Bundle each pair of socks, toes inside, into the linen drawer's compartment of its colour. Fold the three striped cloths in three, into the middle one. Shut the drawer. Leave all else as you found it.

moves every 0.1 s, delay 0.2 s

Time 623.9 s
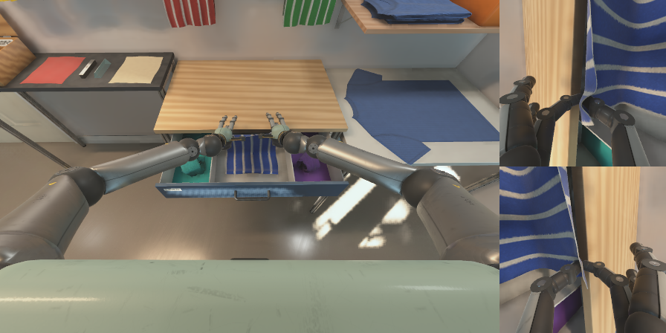C558 R525661398479561576500422563000t500492643i523578645m500504643r477578645e601598296 L477663398520561576500578437000t500507642i523422645m500495644r477422645e400599298 E500557

R500514485498500500500 L499513486497500500500m500536473
R500514486498500500500 L500512487
R500514485497500500500 L500512487498500500500
R500513486497500500500 L500513486497500500500
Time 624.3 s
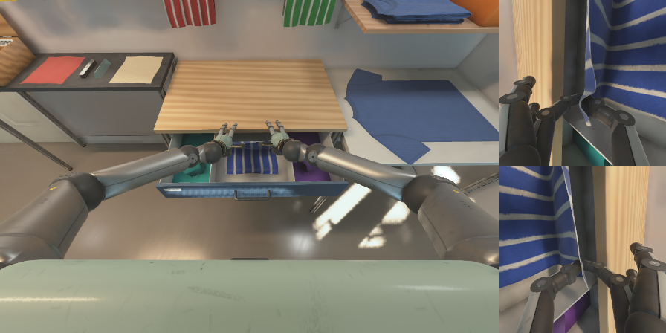C558 R525666393479563575500424565000t500492643i523578645m500504643r477578645e602600294 L476668393520564574500576435000t500507642i523422645m500494644r477422645e399600296 E500557

R500512487496500500500 L500512487495500500500e501501500
R500512487493500500500 L500510489494500500500
R500511487492500500500 L499510489493500500500
R500511488492500500500e497499503 L498510489492500500500
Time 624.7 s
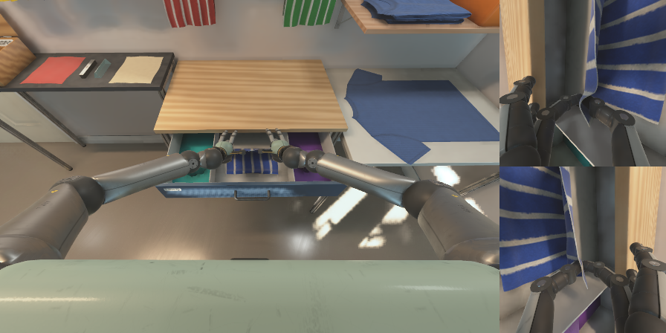C558 R525673386479569570500429570000t500492643i523578645m500504644r477578645e602602292 L477675387520569570500571430000t500507642i523422645m500494644r477422645e399602295 E500557

R500511488492500499500m500465474 L500510489492500500500
R500510489493500499500 L500510489492500500500
R500510489493500500500 L501509490493500500500
R501508490493499500500 L501507491494500500500
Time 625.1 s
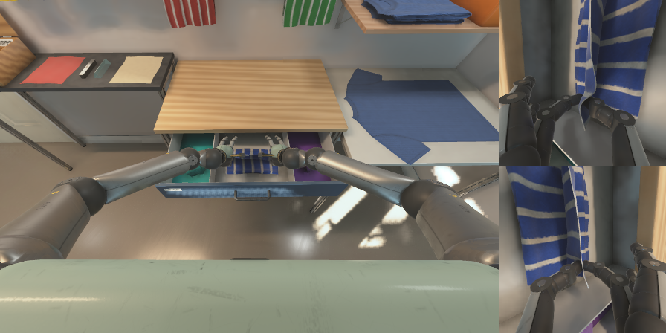C558 R525679381479576561500437578000t500492643i523578645m500505644r477578645e601602292 L476680382520576561501562422000t500507642i523422645m500494644r477422645e400603294 E500557

R500507491493500500500 L500506492494500500500
R500507491494500500500 L499507492493500500500
R499508491494500500500 L499507493493500500500
R500507492494500500500 L500506493494500500500
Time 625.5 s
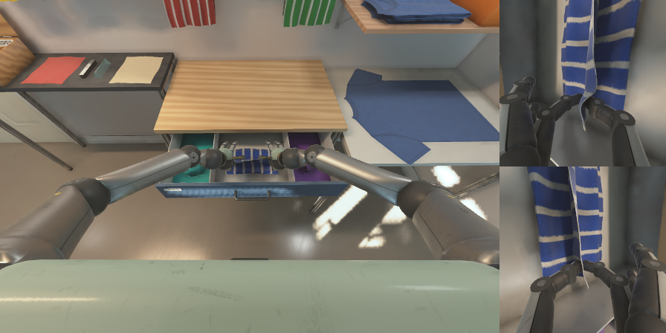C558 R525683377479582553500445584000t500492642i523578645m500505644r477578645e600603292 L477684379521582554501555416000t500507642i523422645m500494644r477422645e402604294 E500557

R500504495496500500500 L501503495
hold
hold
hold
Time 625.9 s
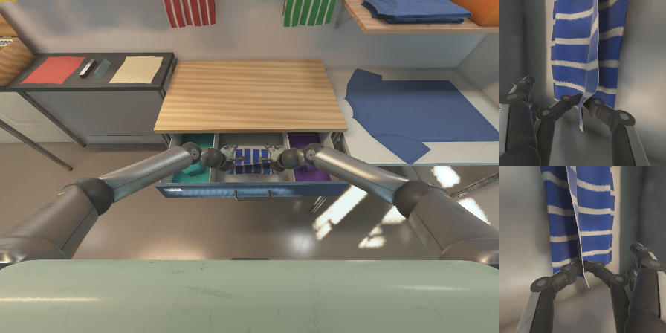C558 R525685375479585549500450587000t500492642i523578645m500505644r477578645e599604293 L477685377521585549501550413000t500507641i523422645m500494644r477422645e403604294 E500557

hold
hold
R500499500 L500499500
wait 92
R500501498497500500500 L499501498497500500500
R500503497494500500500 L499503497494500500500
R499503496493500500500 L500503497493500500500
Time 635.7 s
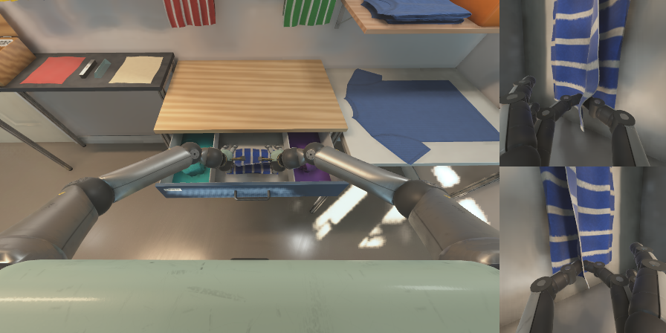C558 R525685375479585548500451587000t500492642i523578645m500505644r477578645e598604293 L477686377521585549501550413000t500507642i523422645m500495644r477422645e404604295 E500557

R500503496493500500500 L500503496493500500500
R500503496493500500500 L500503496493500500500
R500503496493500500500 L500503496493500500500
R500503495493499500500 L500503496493500500500
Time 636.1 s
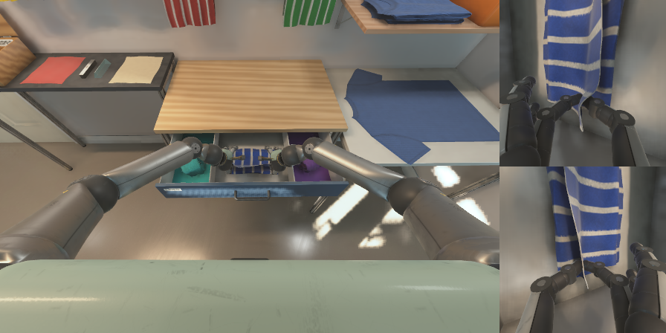C558 R525687374479589539500460592000t500493642i523578645m500505644r477578645e595604295 L477688376521589540501541409000t500506641i523422645m500494644r477422645e407604297 E500557

R501503496494500500500 L500503496493500500500
R500502497496500500500 L499502498
hold
hold
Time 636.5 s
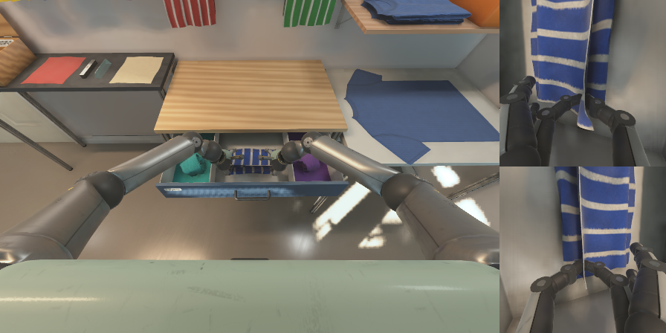C558 R525689372479592531500468595000t500493642i523578645m500505644r477578645e593603298 L476689375521592532501532405000t500507641i523422645m500495644r477422645e410604299 E500557

hold
L500499499
hold
hold
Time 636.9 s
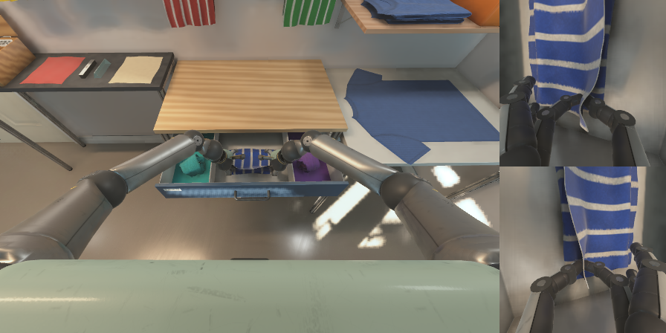C558 R525689372478593530500469595000t500493642i523578645m500505644r477578645e592603298 L477689374521593531501531405000t500507641i523422645m500495644r477422645e410604299 E500557

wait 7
Rt500520488i500503499m500468478r500503499 Lt500480489i500497499m500532478r500497499
Rt500509495i500513493m500484491r500513493 Lt500491497i500487493m500516491r500487493
Rt500497501i500516491m500502500r500514492 Lt500504502i500480488m500498500r500480488e502496505
Rt500493503i500518489m500508503r500519487 Lt500508503i500484490m500492502r500484490
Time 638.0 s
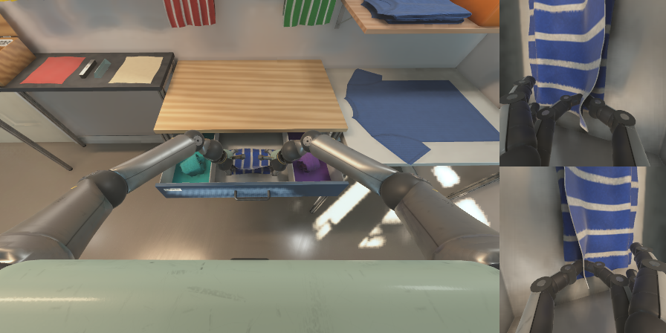C558 R525689372479593530499469595000t500493642i523579644m500505644r477580645e592603298 L477689374521593531501531405000t500507642i523420645m500495644r477420645e410604299 E500557

Rt500492503i500515489m500508503r500515489 L500498500t500509503i500488491m500492502r500488491
Rm500506502 Lt500507503i500492493r500492493
Rt500494501m500505501 Lt500506501m500495501
Rt500494500i500504496m500505500 Lt500505500i500497497m500495500r500497497
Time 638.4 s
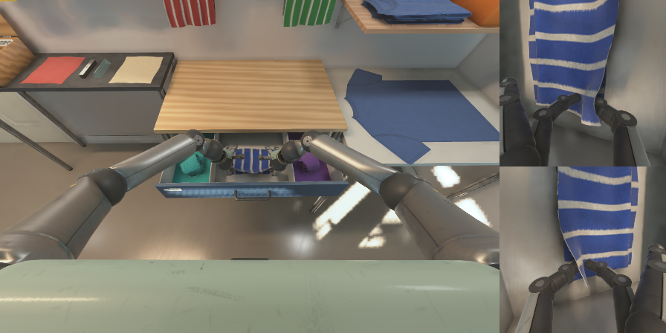C558 R525689372479593530499469595008t500487645i523600632m500512647r477600631e592603298 L477689374521593531501531405009t500514644i523402633m500487646r477402633e410603300 E500557

Rt500496500i500503497
R500498500
Lm500499500
Rt500501500i500503498m500499500 Lt500501500
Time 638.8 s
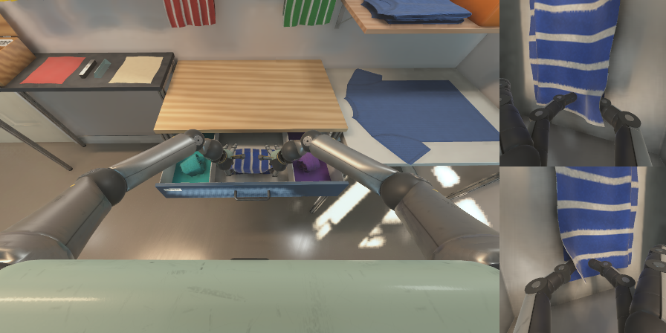C558 R525689372479593530499469595018t500481645i523600632m500517647r477602630e592603298 L477689374521593531501531405018t500518645i523398629m500483647r477398629e410603300 E500557

Rt500497500m500503500 L500498499t500504500m500497500
Rt500499500i500504496m500500499 Lt500501500m500499500
R500498499t500497500i500502498m500503500 L500498500t500504500m500497500
L500498500t500502500m500499500
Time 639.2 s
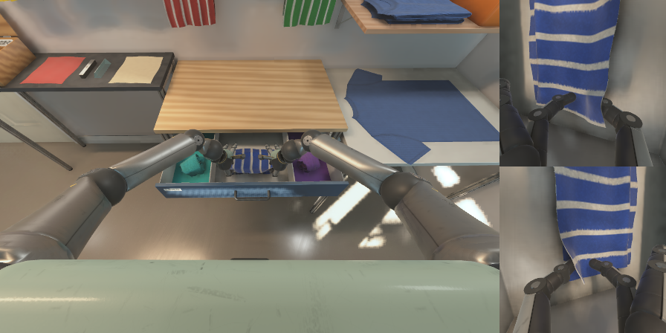C558 R525689372479593530499469595021t500480645i523601631m500518647r477602630e592603298 L477689374521593531501531405022t500521645i523398629m500481647r477398629e410603300 E500557

R500498499t500497500m500503500 Lt500504500m500496500
R500498499 L500498499m500497500
R500497500t500498500m500502500 L499497499t500503500m500496500
Rt500495500m500505500 Lt500506500m500494500
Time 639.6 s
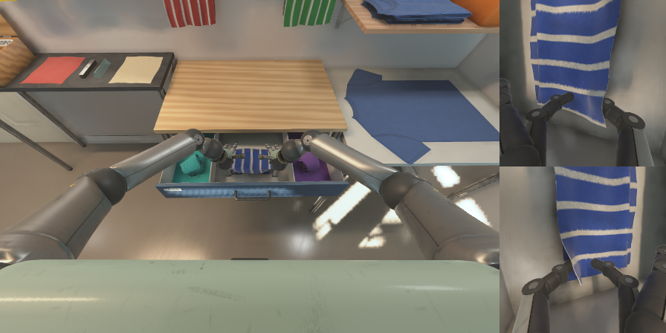C558 R525688372479593530499469595026t500477645i523603629m500521647r477602630e592603298 L477689374521593531501531405029t500524645i523398629m500478647r477398629e410602300 E500557

R500495499t500492500m500508500 L500495499t500507500m500493500
R500490498t500492500m500508500 L500490497t500506500
R500487497 L500487496
R500486497 L500487495
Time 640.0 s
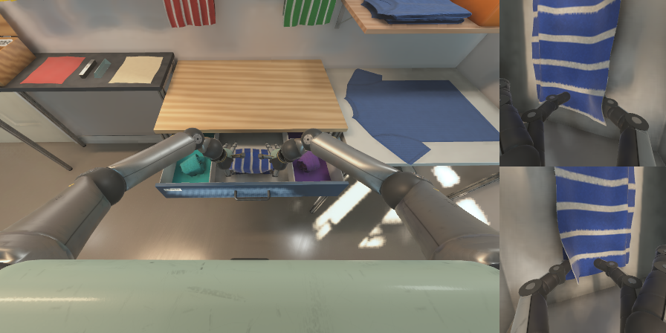C558 R525686372479593530500469595039t500471645i523603629m500528647r477602630e593602298 L477686374521593531501531405041t500530645i523398629m500471647r477398629e409602300 E500557

R499486497e502494505 L500487496
R499486497 L500486496
R500483498501500500500 L500483496501500500500
R501477499504500500500 L500477497503500500500
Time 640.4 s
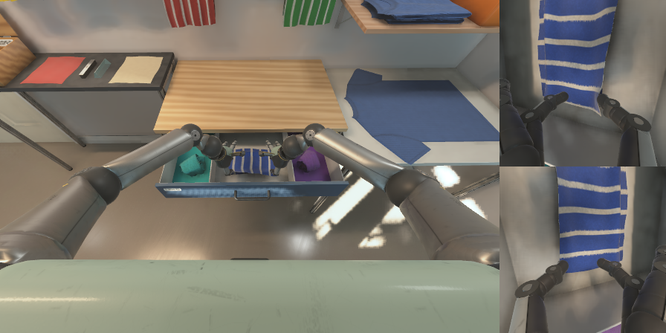C558 R524680371479593530499469595044t500468645i523603629m500530647r477602630e595600299 L477681372521593531501531405044t500532645i523398629m500470647r477398629e407601300 E500557

R500473500505500500500 L500473498505500500500
R499473499505500500500 L500472498506500500500
R500473500505500500500 L500473497505500500500
R500473500505500500500 L500473498505500500500
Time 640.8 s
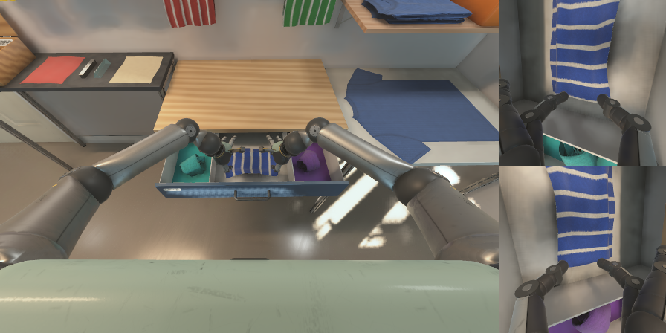C558 R525671371479591535500464593044t500468645i523603629m500530647r477602630e598599298 L477671372521591536501536407044t500532645i523398629m500470647r477398629e403599299 E500557

R500480500504500500500 L500480499504500500500
R500491499502500500500 L499491499
L500498499
hold
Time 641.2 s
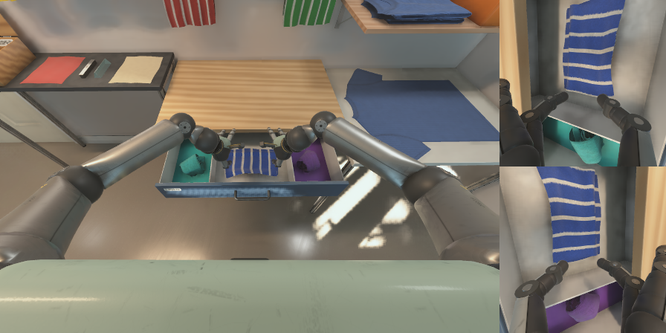C558 R525662372479589541500458591044t500468645i523603629m500530647r477602630e601596298 L476662371521589542501542409044t500532645i523398629m500470647r477398629e400597299 E500557

hold
R500497499501500500500 L500498499501500500500
R499495499502500500500 L500495499502500500500
R499491499505500500500 L500491498505500501500
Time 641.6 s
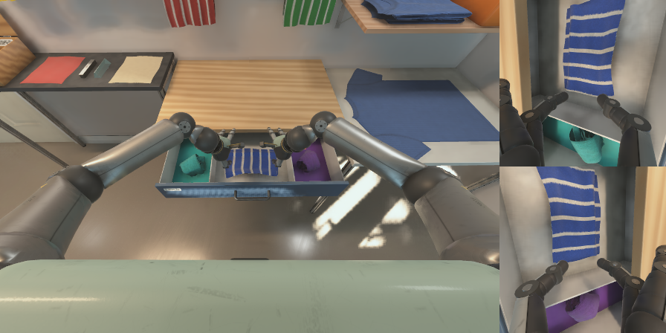C558 R525662371479588542500457590044t500468645i523603629m500530647r477602630e601596297 L477662371521588542501543410044t500532645i523398629m500470647r477398629e400597298 E500557

R500486499508500500500 L499486499508500501500e492496497
R500481499511500500500 L499481499510500501500e488495495
R498477500514500500500 L498476501513499501500e487496493
R498475501515500500500 L498474501514499501500
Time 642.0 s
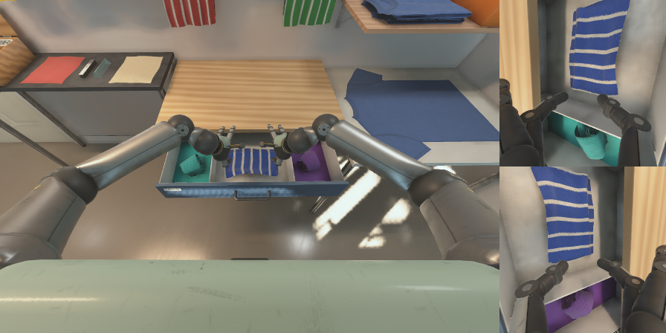C558 R524656372479583551500448585044t500468645i523603629m500530647r477602630e605596295 L476656372520584551500552415044t500532645i523398629m500470647r477398629e396596297 E500557

R498475502516500500500e515494491 L498474502515499500500
R498475503516500500500 L498474503516499500500
R498474503516500500500 L498475503516499501500
R498476502516500501500 L498476503515499501500
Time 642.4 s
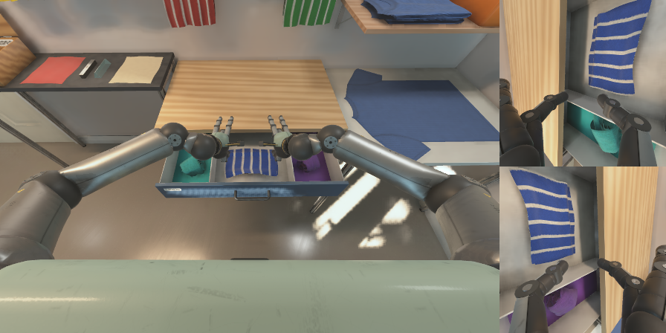C558 R524647373479571567499432573044t500468645i523603629m500530647r477602629e610595292 L476647373518573566501567426044t500532645i523398629m500470647r477398629e391595294 E500557

R498477503517500501500 L498476504515499501500
R498477504517500500500 L498477504516499501500
R498477505516500500500 L498478505516499501500
R498478506516500500500 L497479506515499500500
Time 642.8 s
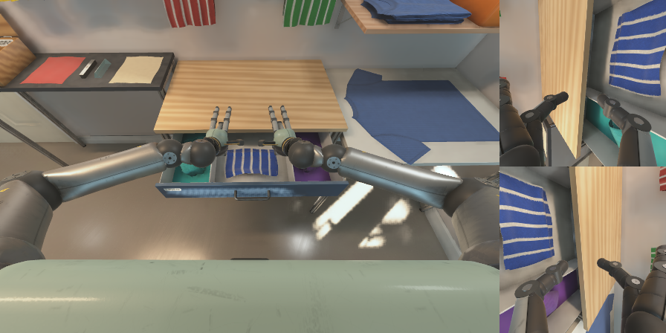C558 R522635376479551583500415552044t500468645i523603629m500530647r477602629e615592289 L475635376516554583500584445044t500532645i523398629m500470647r477398629e384589292 E500557

R498478507517499500500 L497479507515498500500
R497477508517499501500 L497479508516497500500
R498478509517500501500e488505508 L497480508516497501500e520494521
R497478510517500500500 L498480509516498501500
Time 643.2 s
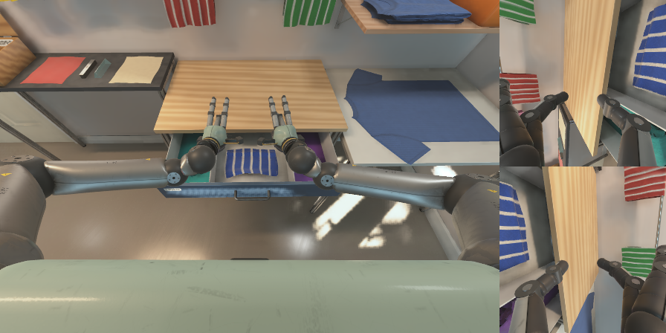C558 R522625379478531593500405531044t500468645i523603629m500530647r477602629e614592291 L473626379513535593501594465044t500532645i523398629m500470647r477398629e387583298 E500557

R496478511517500500500 L498480511516498500500
R495480511517500500500 L498482511516497500500
R496482511516500500500 L497483511516497500500e517518502
R497482512516500500500 L497483512516498500500e513522496
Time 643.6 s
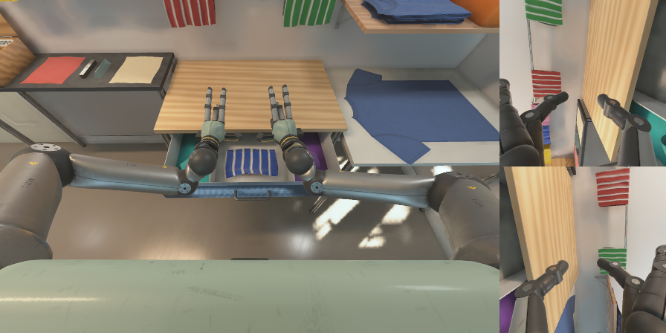C558 R520616384478507597500400507044t500468645i523603629m500530647r477602629e608595293 L472617383510513599501599487044t500532645i523398629m500470647r477398629e395585304 E500557

R496483512516499501500 L497484512516498500500e512522494
R496486513516499501500 L497485512516497500500e514521495
R496487514516499500500 L496487514515497500500e515520495
R496488516516500500500 L496488516515497499500e516519496
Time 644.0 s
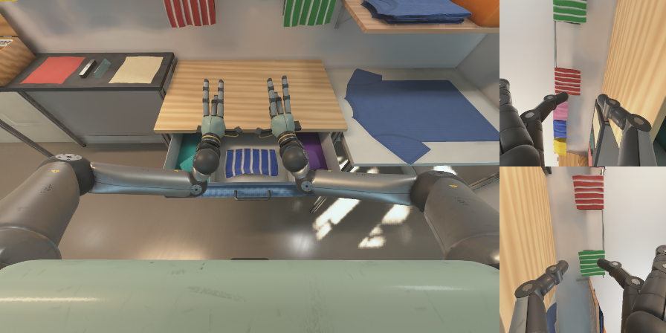C558 R519608390477484596500401484044t500468645i523603629m500530647r477602629e602598296 L471610389506490599500599510044t500532645i523398629m500470647r477398629e400594302 E500557

R495488517516500500500 L496488517515497499500e519519496
R495491515514499500500 L496490515513497499500e519518496
R496492512512499500500 L496492513511497500500e517515496
R498494509509500500500 L497495509508498500500e514512497
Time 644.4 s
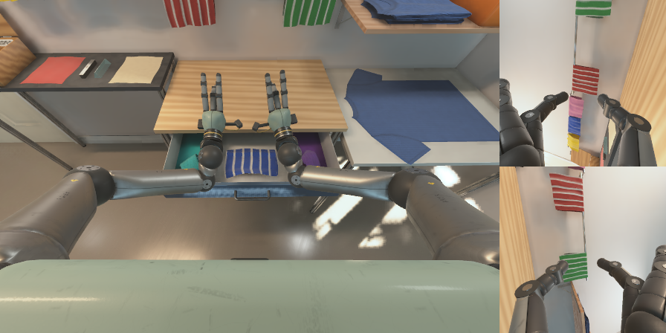C558 R517604397476463590500408462044t500468645i523603629m500530647r477602629e593601299 L469605396501469595500595531044t500532645i523398629m500470647r477398629e407601299 E500557

R498496506505500500500 L499496505505499499500e510509497
R499498502503500500500 L499498502503500500500e506506498
L500498500
R500499499 L500499499500500500500
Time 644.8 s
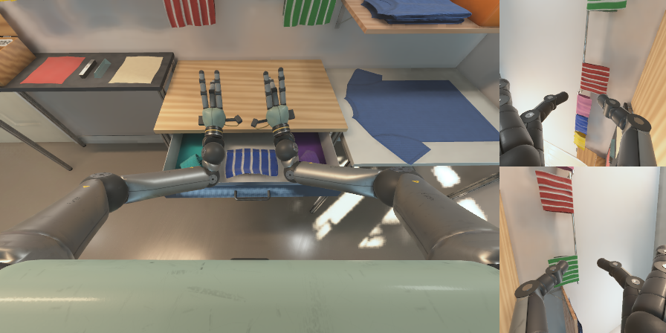C558 R516602400476454586500412453044t500468645i523603629m500530647r477602629e588602301 L468603399500461592500592539044t500532645i523398629m500470647r477398629e411605298 E500557

hold
hold
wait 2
B504502500
B510506500
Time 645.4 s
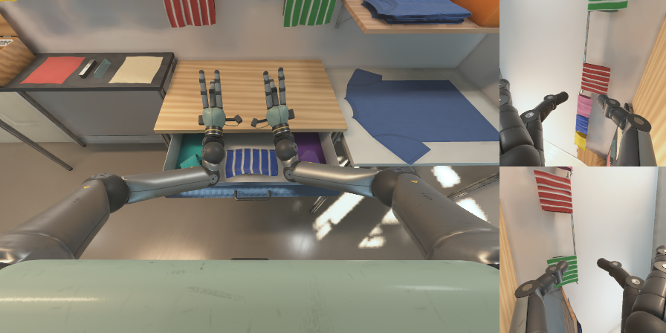C558 R516602400476454585501412453044t500468645i523603629m500530647r477602629e587602301 L468603400500461592500592539044t500532645i523398629m500470647r477398629e411605298 E500557

B517510500
B523514500
B529518501
B534521501
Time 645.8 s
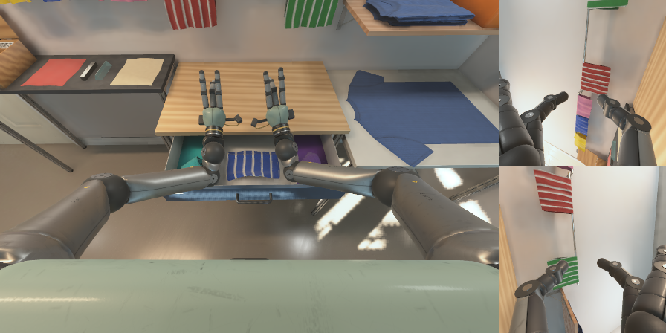C557 R516602401476454585501412453044t500468645i523603629m500530647r477602629e587602302 L468603400500461592500592539044t500532645i523398629m500470647r477398629e411605299 E500557

B540525500
B544527500
B547529501
B552532501
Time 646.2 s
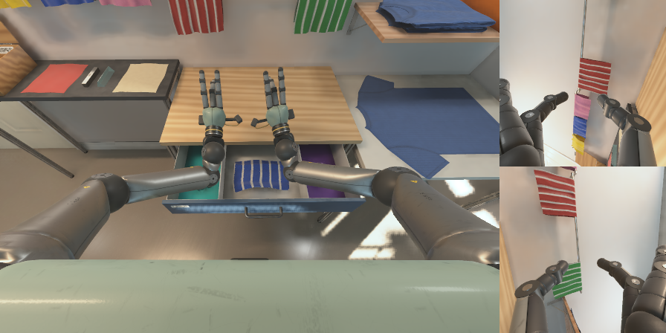C558 R516602400476454586501412453044t500468645i523603629m500530647r477602629e587602301 L468603400500461592500592539044t500532645i523398629m500470647r477398629e411605298 E500557

B554533501
B556534501
B557535501
B557535500
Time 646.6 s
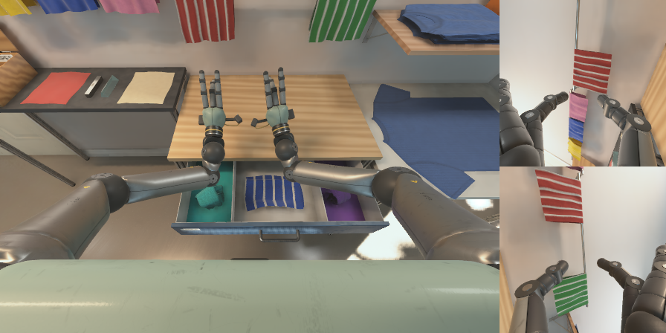C558 R516602400476454586501412453044t500468645i523603629m500530647r477602629e587602301 L468603400500461592500592539044t500532645i523398629m500470647r477398629e411605298 E500557

B557535500
B555534501
B553532501
B552532501
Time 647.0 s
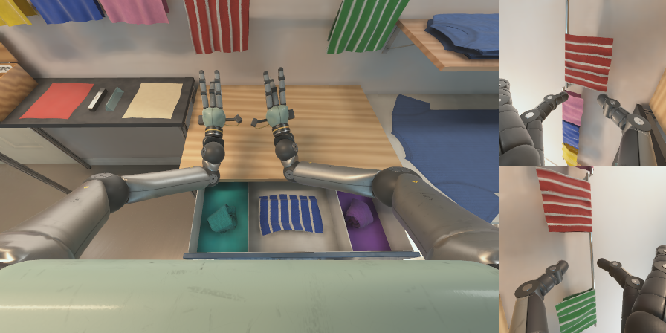C558 R516602400476454586500412453044t500468645i523603629m500530647r477602629e588602300 L468604399500461592500592539044t500532645i523398629m500470647r477398629e411605297 E500557

B548530501
B543526500
B539523500
B533520501
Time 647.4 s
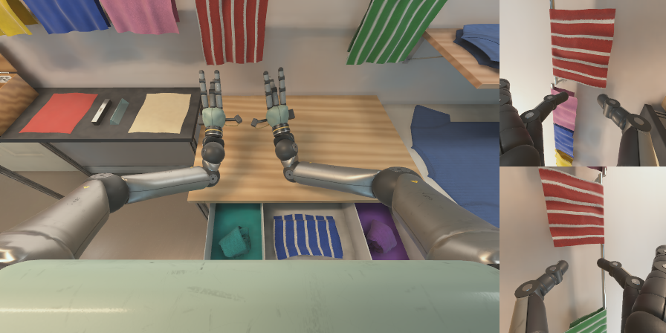C558 R516602400476454586500412453044t500468645i523603629m500530647r477602629e588602300 L468604399500461592500592539044t500532645i523398629m500470647r477398629e411605298 E500557

B529518501
B522513500
B516510500
B509506500
